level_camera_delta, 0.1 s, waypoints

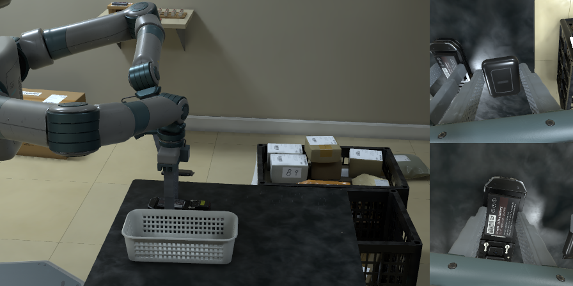R -107 810 1488, -2 100 3, 11 -3 99, 47. L -117 774 1615, 28 92 -28, 11 26 96, 57. Camera 840, 0 40 92, 100 -1 0

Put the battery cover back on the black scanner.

R499502501498500498490 L499500499500500500490
